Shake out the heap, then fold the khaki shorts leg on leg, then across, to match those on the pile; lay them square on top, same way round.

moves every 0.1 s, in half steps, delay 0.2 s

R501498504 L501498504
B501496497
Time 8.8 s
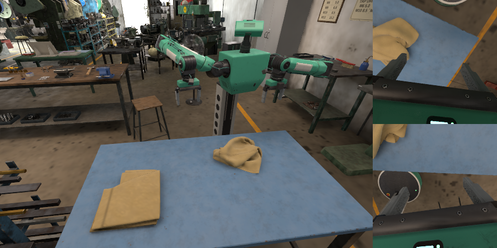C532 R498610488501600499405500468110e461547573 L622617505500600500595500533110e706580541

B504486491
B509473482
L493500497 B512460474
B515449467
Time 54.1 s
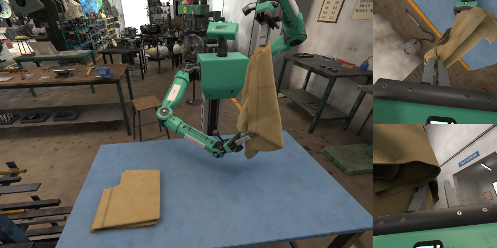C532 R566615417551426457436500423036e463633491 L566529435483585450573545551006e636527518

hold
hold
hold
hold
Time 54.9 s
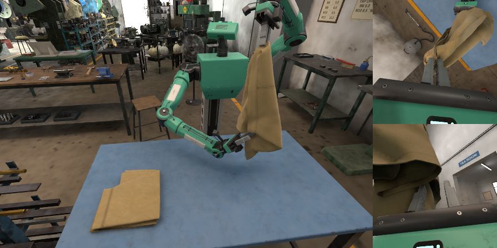C532 R566615417551426457436500423036e463633492 L566529435483585450573545551006e636527518

hold
hold
hold
hold
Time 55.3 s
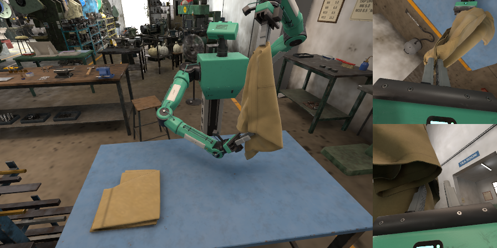C532 R566615417551426457436500423036e463633492 L566529435483585450573545551006e636527518

hold
hold
hold
hold
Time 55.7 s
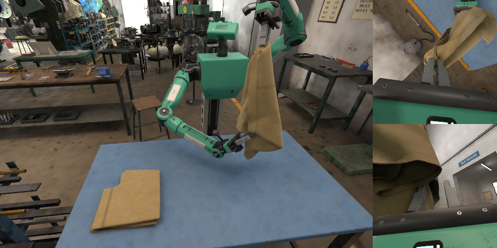C532 R566615417551426457436500423036e463633492 L566529435483585450573545551006e636527518

hold
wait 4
R500490502
R500482502
R503474504
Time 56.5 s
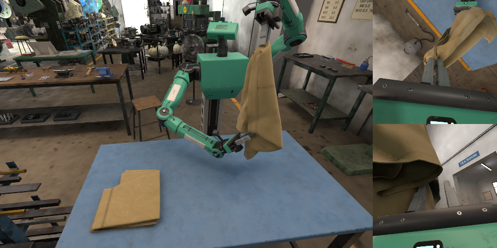C532 R566615417551426457436500423036e463633491 L566529434483585450573545551006e636527518

R503468504
R504464501
R504464501
R503472504
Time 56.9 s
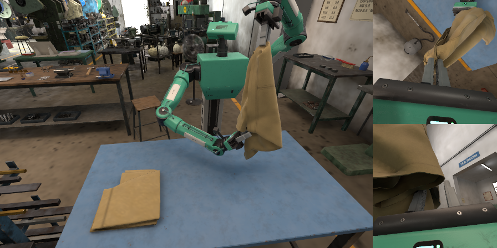C532 R566609416551426457436500423036e462631491 L566529435483585450573545551006e636527518

R503480504
R502488502
hold
R500496502
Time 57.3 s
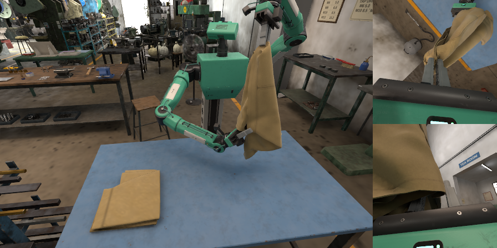C532 R566605416551426457436500423036e462630491 L566529435483585450573545551006e636527518

R501496504500500500484
Re503492495
hold
hold
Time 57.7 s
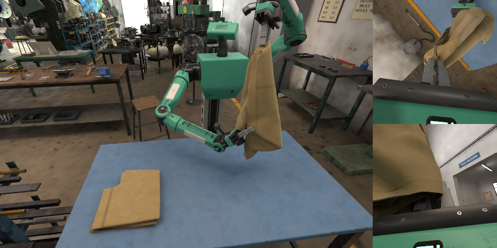C532 R566605416551426457436500423020e462629490 L566529435483585450573545551006e636527518

hold
R500498502500500500490
R500498502500500500490
R501498504500500500495
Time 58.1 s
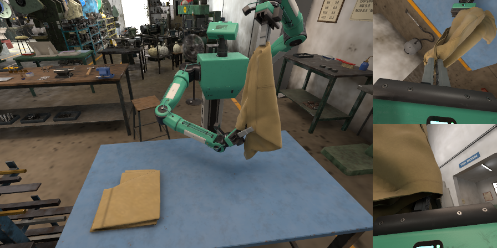C532 R566605416551426457436500423010e462629490 L566529434483585450573545551006e636527518

R501498504500500500495
hold
hold
hold
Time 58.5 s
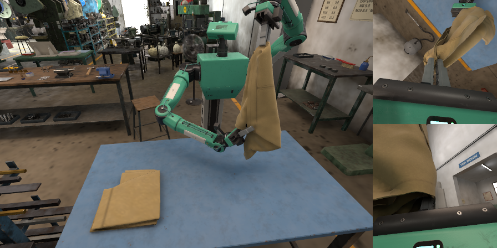C532 R566605416551426457436500423004e461629490 L566529435483585450573545551006e636527518

hold
hold
hold
hold
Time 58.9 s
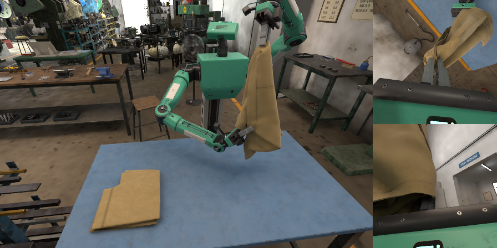C532 R566605416551426457436500423004e461629490 L566529435483585450573545551006e636527518

hold
hold
hold
hold
hold
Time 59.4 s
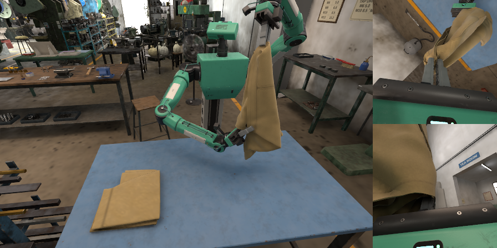C532 R566605416551426457436500423004e461629490 L566529435483585450573545551006e636527518

hold
hold
hold
hold
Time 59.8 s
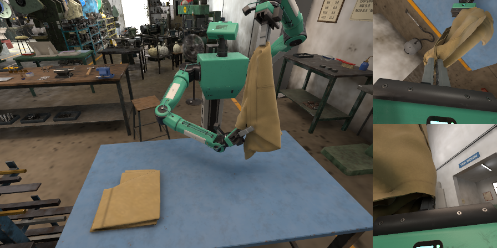C532 R566605416551426457436500423004e461629490 L566529435483585450573545551006e636527518

hold
hold
hold
hold
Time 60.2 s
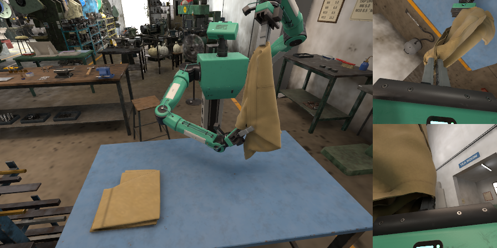C532 R566605416551426457436500423004e461629490 L566529435483585450573545551006e636527518

hold
hold
hold
hold
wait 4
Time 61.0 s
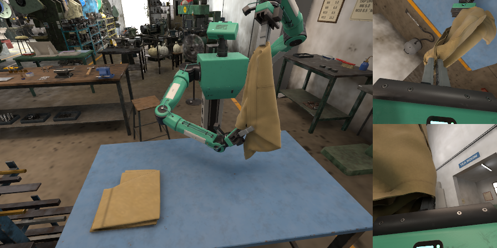C532 R566605416551426457436500423004e461629490 L566529435483585450573545551006e636527518

hold
hold
hold
hold
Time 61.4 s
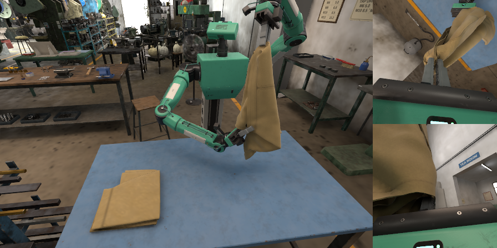C532 R566605416551426457436500423004e461629490 L566529435483585450573545551006e636527518

hold
hold
hold
hold
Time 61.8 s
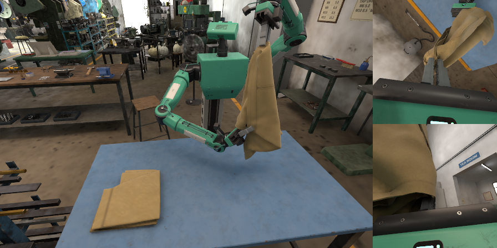C532 R566605416551426457436500423004e461629490 L566529435483585450573545551006e636527518

hold
hold
hold
hold
